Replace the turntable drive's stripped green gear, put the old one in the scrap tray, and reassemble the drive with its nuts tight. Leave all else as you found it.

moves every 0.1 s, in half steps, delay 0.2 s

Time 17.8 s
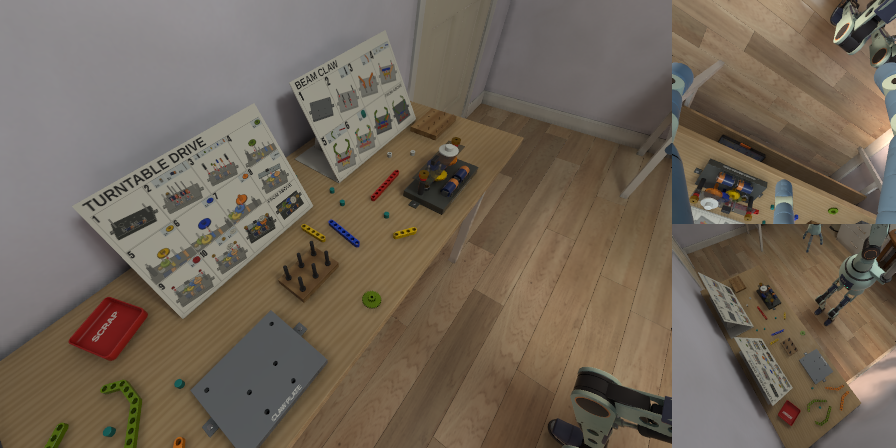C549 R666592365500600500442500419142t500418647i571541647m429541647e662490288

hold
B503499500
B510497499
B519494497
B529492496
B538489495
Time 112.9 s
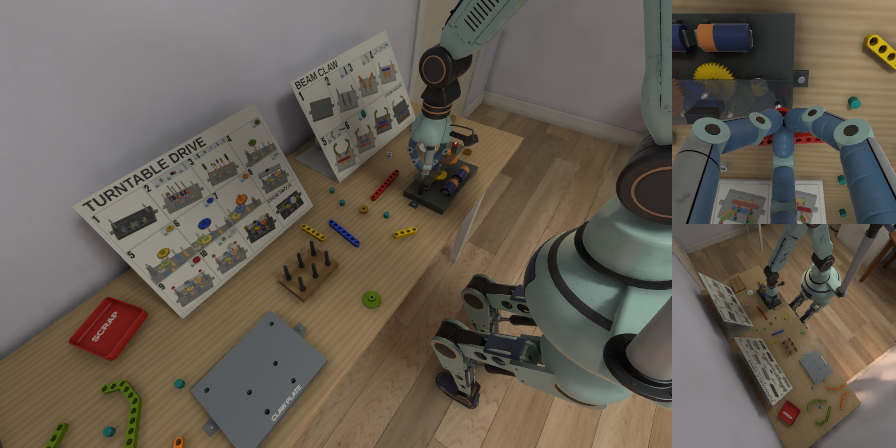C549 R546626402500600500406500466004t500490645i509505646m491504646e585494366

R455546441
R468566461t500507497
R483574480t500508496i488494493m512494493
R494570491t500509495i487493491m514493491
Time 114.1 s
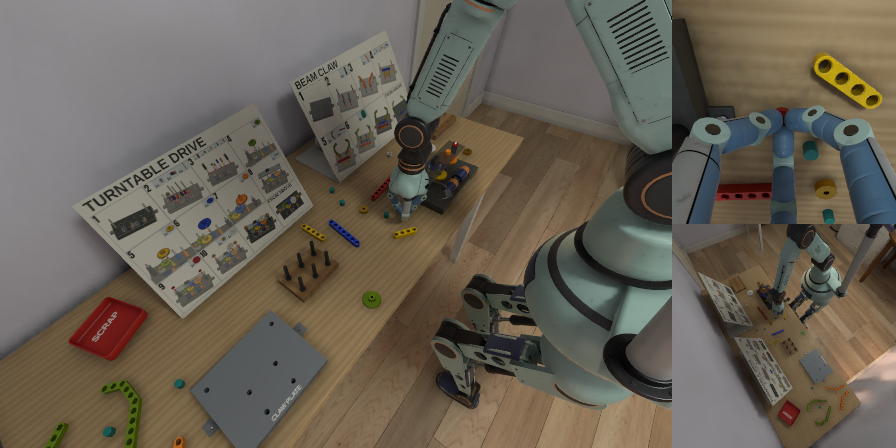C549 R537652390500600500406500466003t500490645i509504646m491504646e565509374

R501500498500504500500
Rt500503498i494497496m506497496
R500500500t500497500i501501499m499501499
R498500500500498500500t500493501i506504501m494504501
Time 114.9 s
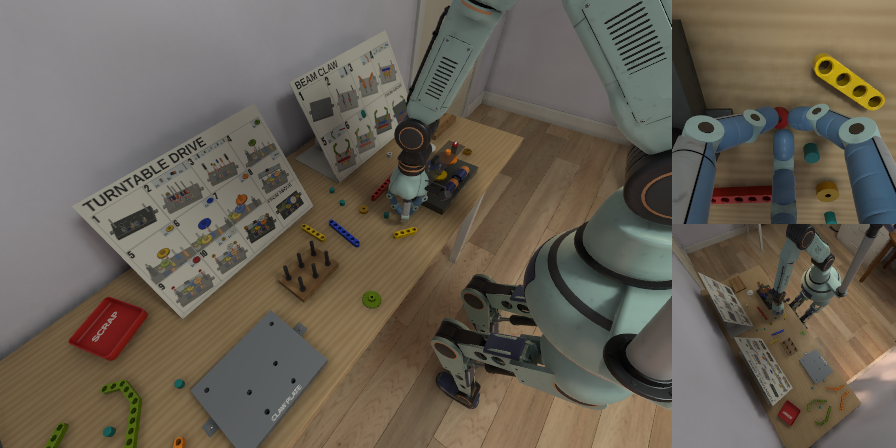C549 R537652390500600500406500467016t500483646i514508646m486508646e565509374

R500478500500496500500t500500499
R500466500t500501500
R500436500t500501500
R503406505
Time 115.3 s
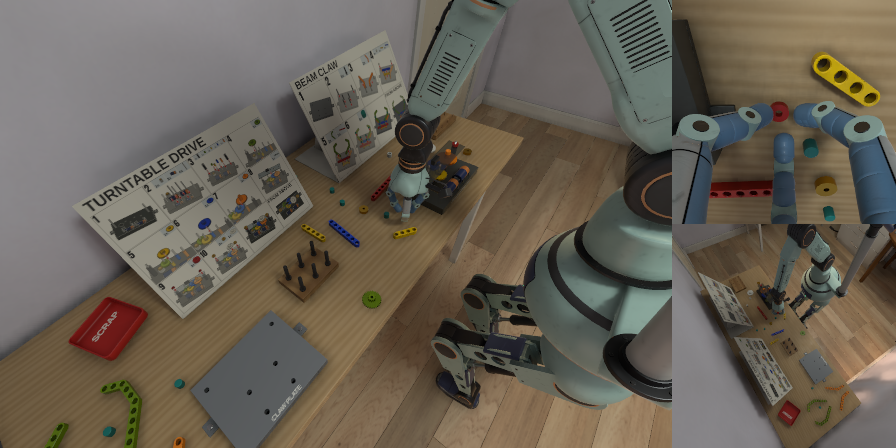C549 R537649390500600500406500466020t500481646i515508647m485509647e568506372

R520398524
R540408546
R559440572
R572472591
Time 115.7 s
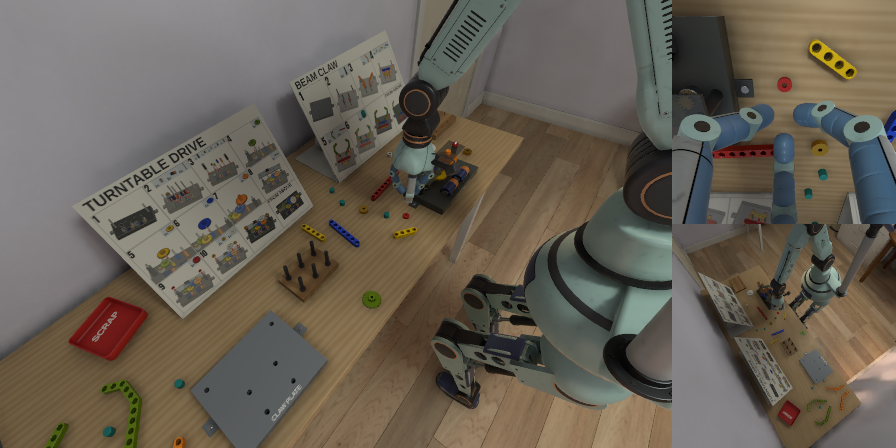C549 R541627395500600500406500466019t500482647i515508647m484509647e583495365

R580492598
R582500597
R582502597
R579502596
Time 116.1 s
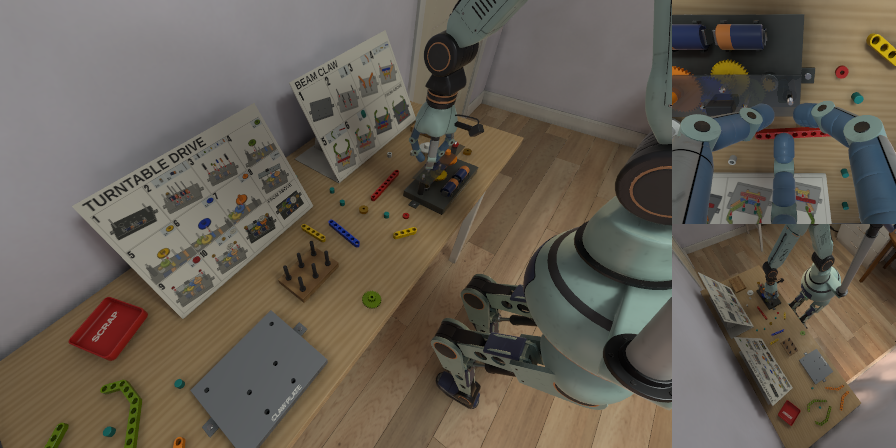C549 R555623412500600500406500466019t500482647i515508647m484509647e589494369

R573506589
R567512580
R552524561
R535536543
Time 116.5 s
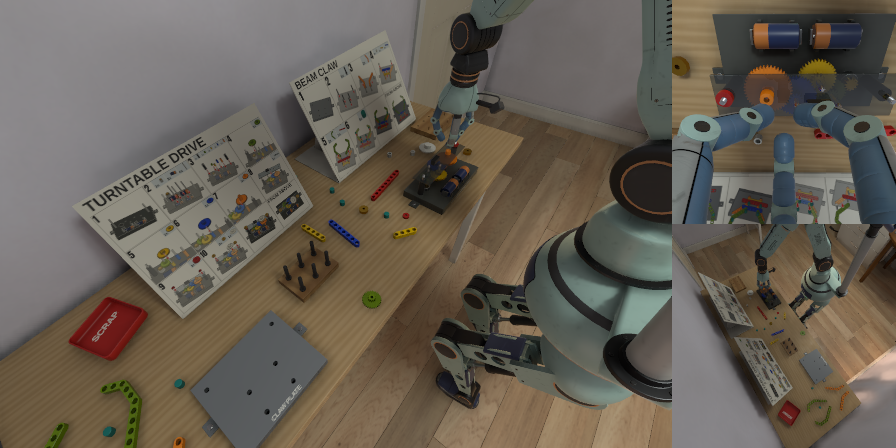C549 R573624434500600499406500466019t500482647i515508647m484509647e592497379

R518538522
R506534507
R500526500
R500516498
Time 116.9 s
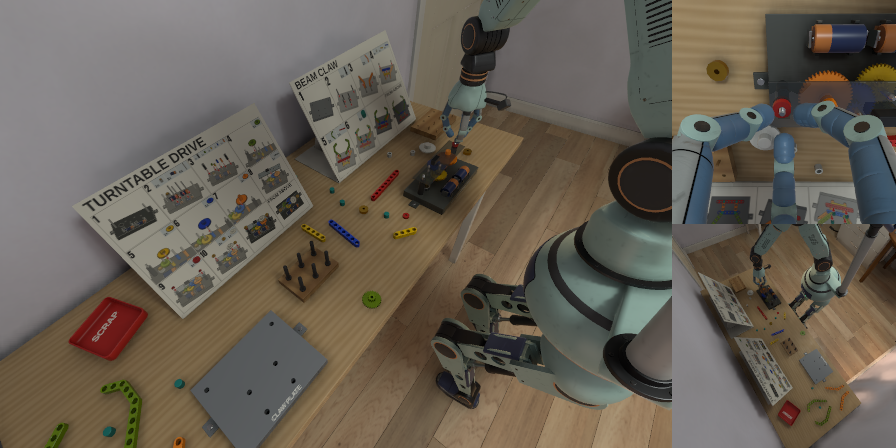C549 R578631440500600500406500466019t500482647i515508647m484509647e592502387

R500506500
hold
hold
Rt500505500i495498500m505497500
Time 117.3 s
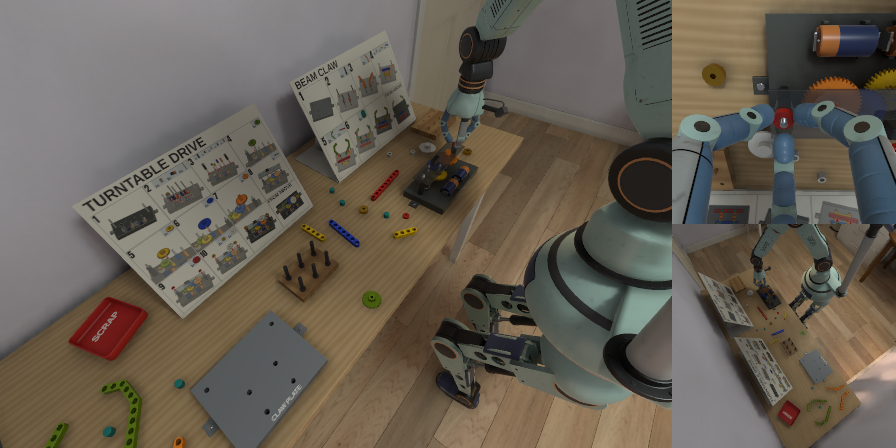C549 R578634440500600500406500466019t500482647i515508647m484509647e591503388

hold
Rt500505500i495498500m505497500
Rt500505500i495497500m506497500
Rt500501500i499499500m502499499
R500502500t500505497i493496496m508495495
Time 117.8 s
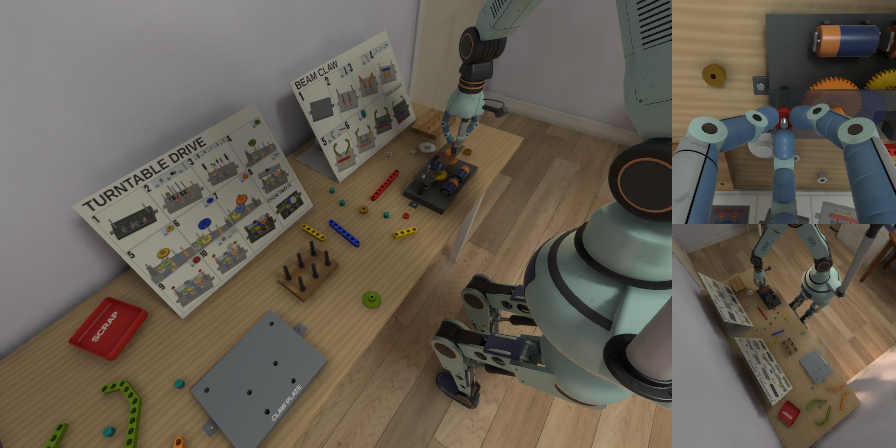C549 R578634440500600500406500466009t500488647i511507647m489506648e591503388

Ri493496495
R500502500t500506497i491495495m509495495
Rt500506498i491495496
R502500500i490495495m510495495
Rt500507497i489494494m511494494
R500500500t500507496i489493493m512493493
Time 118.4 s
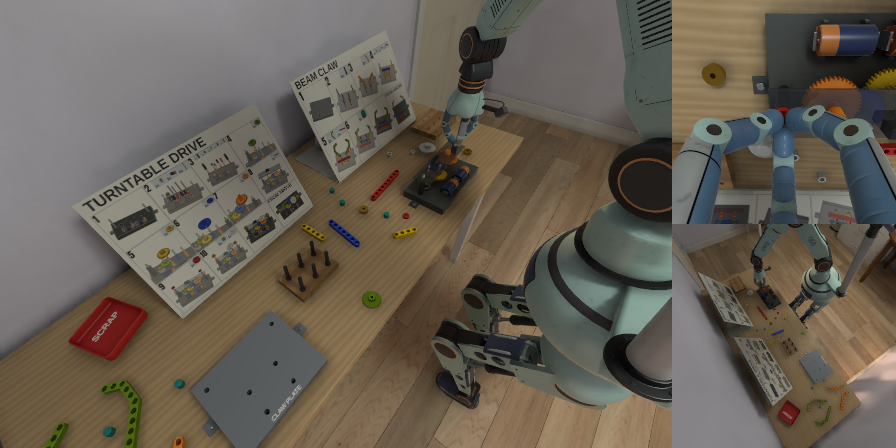C549 R578634440500600500406500466003t500491646i509505646m491505646e592503388

Rt500508495i487493492m513492492
Rt500509495i486492491m514492491
Rt500510495i485492491m515491491
Ri484491490m516491490
R500494500t500511494m517491489
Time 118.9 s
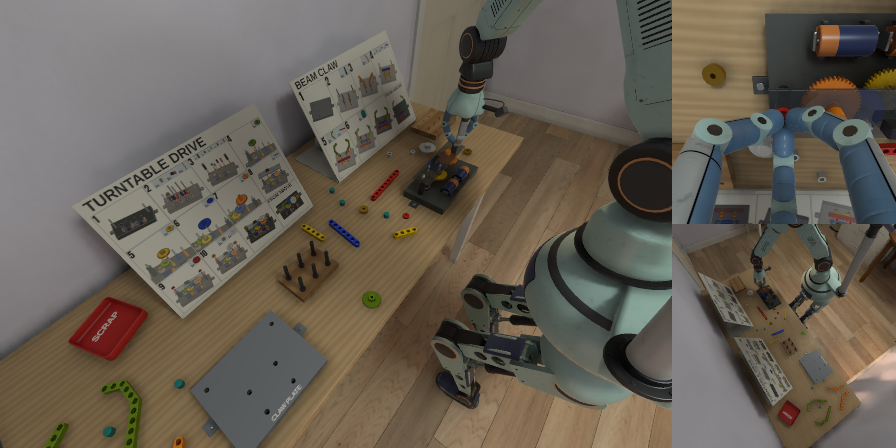C549 R578634439500600500406500466003t500491646i509505646m491505646e592503388

R500490500
R502484500
R502484500
R500484500
